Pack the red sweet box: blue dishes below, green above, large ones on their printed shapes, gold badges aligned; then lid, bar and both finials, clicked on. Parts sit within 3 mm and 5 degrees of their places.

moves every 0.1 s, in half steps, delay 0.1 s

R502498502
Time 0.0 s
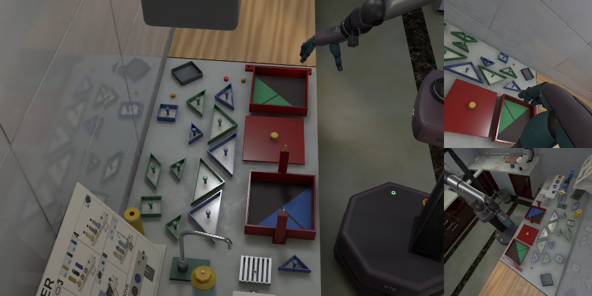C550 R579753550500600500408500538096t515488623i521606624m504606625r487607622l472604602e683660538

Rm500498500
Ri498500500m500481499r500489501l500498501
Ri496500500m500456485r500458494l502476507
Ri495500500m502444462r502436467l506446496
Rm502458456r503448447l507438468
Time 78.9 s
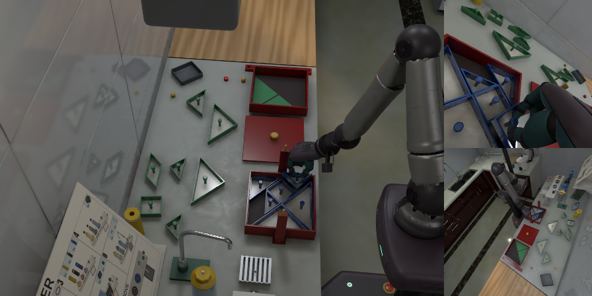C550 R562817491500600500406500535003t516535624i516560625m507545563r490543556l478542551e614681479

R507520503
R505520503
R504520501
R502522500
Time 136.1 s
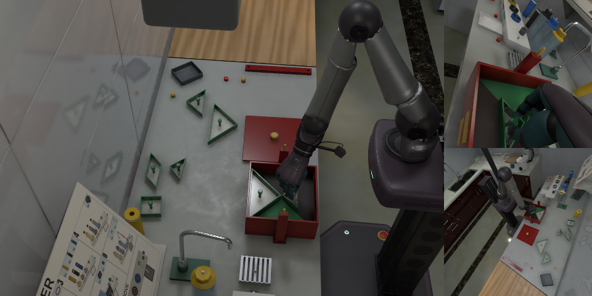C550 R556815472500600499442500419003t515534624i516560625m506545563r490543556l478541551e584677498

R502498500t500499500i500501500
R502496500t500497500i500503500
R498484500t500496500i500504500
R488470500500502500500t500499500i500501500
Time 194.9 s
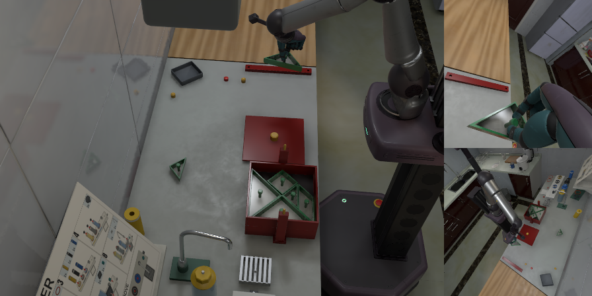C550 R556777586500600500554500584003t516534624i516559626m507545562r490543555l478542551e601668524

hold
hold
hold
hold
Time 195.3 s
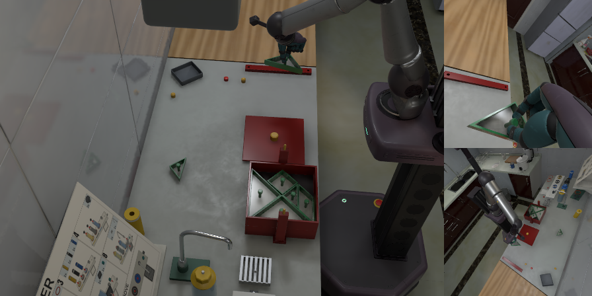C550 R557777586500600500554500584003t516534624i516559626m507545562r490543555l478542551e601668524

hold
R502500502
hold
hold
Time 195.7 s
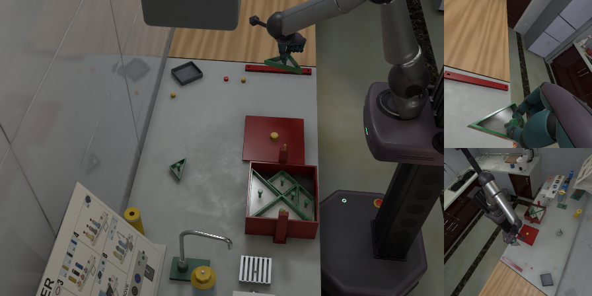C550 R556777586500600500554500584003t516534624i516559626m507545562r490543555l478542551e600668524

B500502500
R502498502 B500509500
B500519500
B500530500
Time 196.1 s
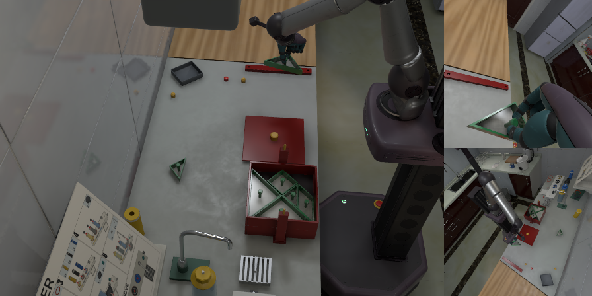C550 R556777584500600500554500584003t516534624i516559626m507545562r490543555l478542551e600668521

B500540500
B500548500
B501555500
B501561500
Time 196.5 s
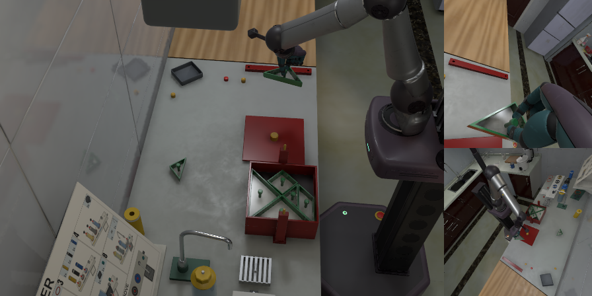C550 R554777561500600500554500584003t516534624i516559626m507545562r490543555l478542551e598668502

B501566500
B500569500
B500571500
B500571500
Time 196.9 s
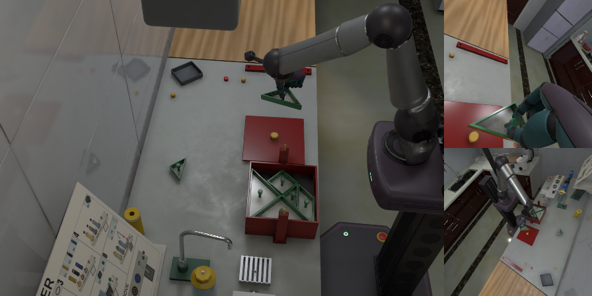C550 R550777532500600500554500584003t516534624i516559626m507545562r490543555l478542551e595668474

B501570500
B501567501
B501563501
B500558500
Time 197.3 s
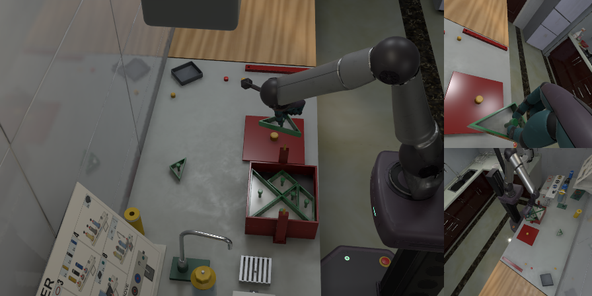C550 R547777507500600500554500584003t516534624i516559626m507545562r490543555l478542551e591668446

B500551500
B500542500
B500533500
B500523500
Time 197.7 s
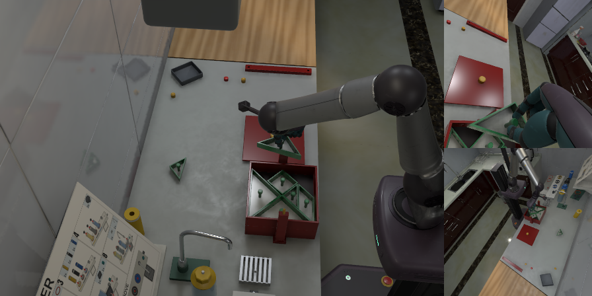C550 R545777489500600500554500584003t516534624i516559626m507545562r490543555l478542551e589668427

B500513500
hold
hold
hold
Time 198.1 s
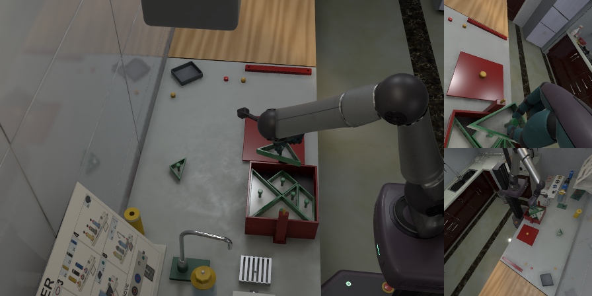C550 R545777486500600500554500584003t516534624i516559626m507545562r490543555l478542551e589668424

hold
hold
R510498501500506500500
R520496501500512500500
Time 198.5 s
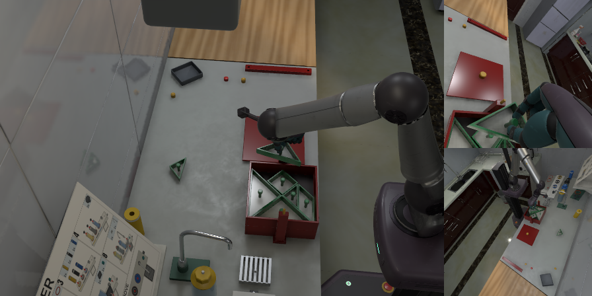C550 R545777486500600500555500584003t516534624i516559626m507545562r490543555l478542551e589668424

R535496501500522500500
R547496501500532500500
R559498499500540500500
R565502501500544500500
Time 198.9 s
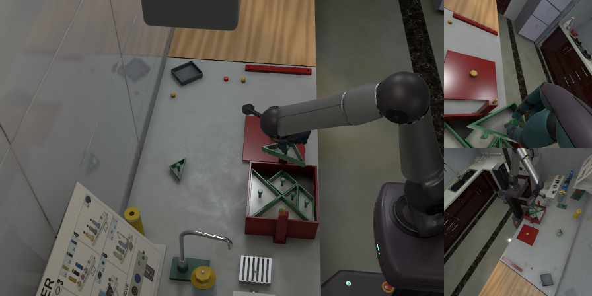C550 R552777486500600500568500573003t516534624i516559626m507545562r490543555l478542551e590668424

R569516500500546500500
R569534500500546500500
R559566499498540500500
R544592500500530500500
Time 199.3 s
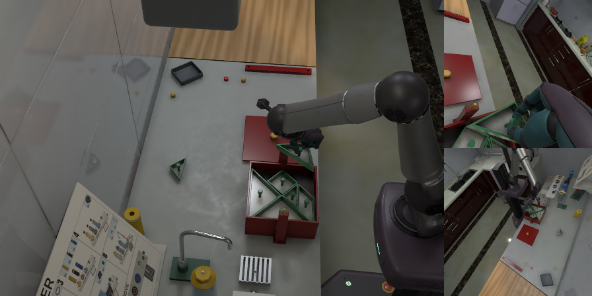C550 R561781486500600500582500557003t516534624i516559626m507545562r490543555l478542551e588669425

R530606500500520500500
R516602500
R508584501
R506562501
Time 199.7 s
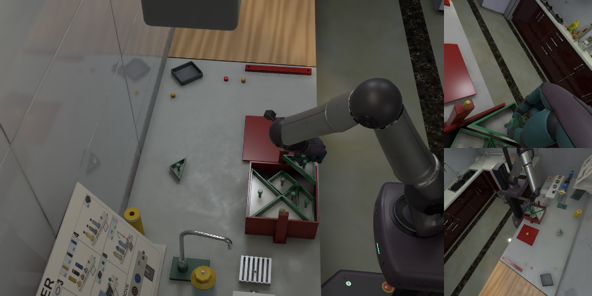C550 R564799486500600501587500550003t516534624i516559626m507545562r490543555l478542551e576676427

R504536499
R502518500
hold
hold
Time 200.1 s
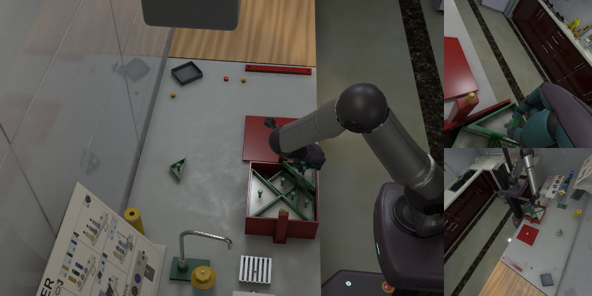C550 R564802486500600500587500550003t516534624i516559626m507545562r490543555l478542551e573679428

hold
hold
R504504501500502500500
R505508503500504500500
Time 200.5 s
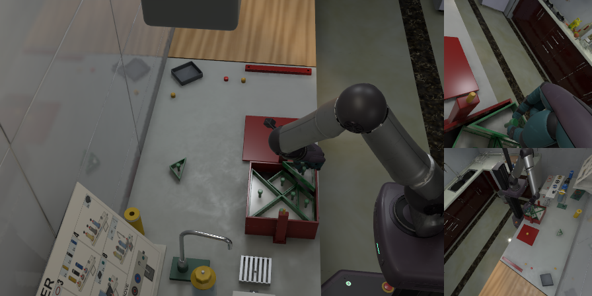C550 R564802486500600500587500550003t516534624i516559626m507545562r490543555l478542551e572679428

R507514503t500510497
R505518503
R507520505
R509520507
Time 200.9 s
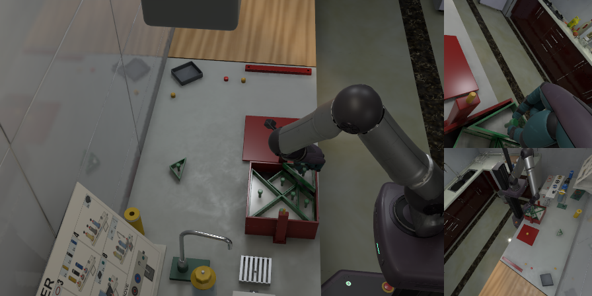C550 R565805487500600500587500549003t515534624i516559626m507545562r490543555l478542551e570681429

R509520507
R511518506
R509520505e488512514
R507520503
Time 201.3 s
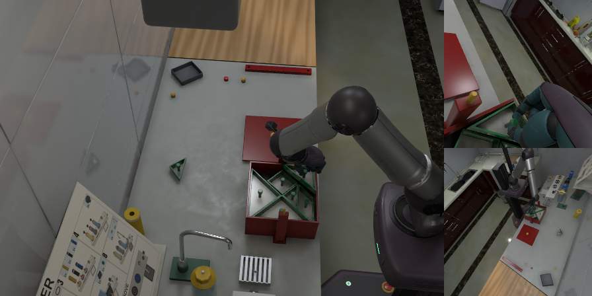C550 R566808487500600500587500548003t515534624i516559626m507545562r490543555l478542551e568683430

R502522502
R500522500
R500522500
R502522500
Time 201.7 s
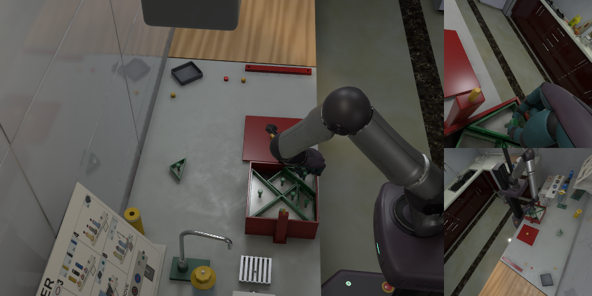C550 R566812487500600500587500548003t515534624i516559626m507545562r490543555l478542551e566685431

R502520500
R502516500
R502512500
hold
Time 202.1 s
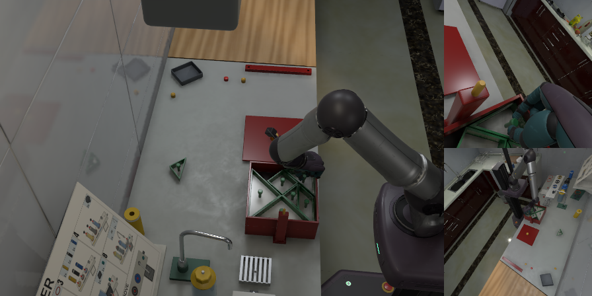C550 R566815487500600500587500548003t515534624i516559626m507545562r490543555l478542551e564687432

hold
hold
R502498500t501507498i501493498
Rt500502499i500498499
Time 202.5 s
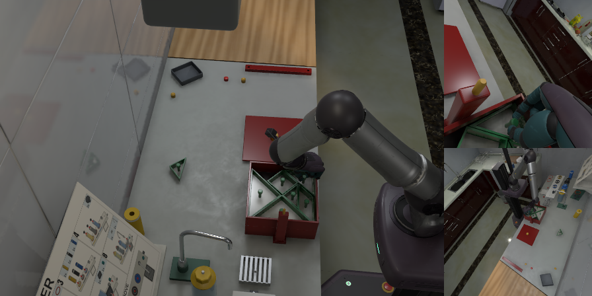C550 R566815487500600500587500548003t515534624i516559626m507545562r490543555l478542551e564687432

Rt500499500i500501500
R500496500t500497500i500503500
R498484500t500496500i500504500
R492468497500498500500t500499500i500501500
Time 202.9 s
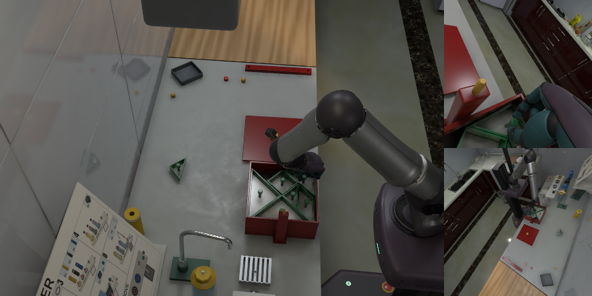C550 R566814487500600500587500548008t515530624i516563626m507545562r490543555l478542551e564687431

R473448494500492500500t500498500i499503500m500500502r500499502l500499501
R450436489500486500500m500497504r500496503l500500503
R417434486500476500500m500500506r500499505l500499504
R390440484500470500500m500498506r500499504l501497504
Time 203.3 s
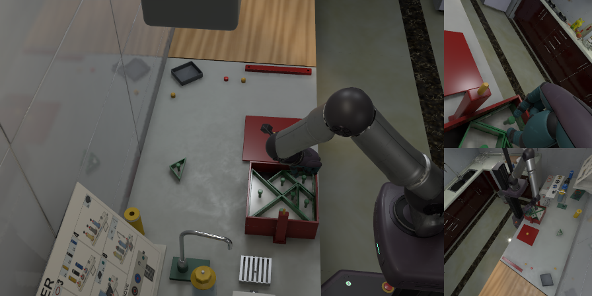C550 R559806486500600500584500554009t515529624i515565626m507543566r490540559l478541554e569682428

R373452486500464500500m500500507r500500507l501498504e502498486
R363464488498460500500r500499505l501499504
R358474495498458500500m499501504r500500504
R355484501500456500500
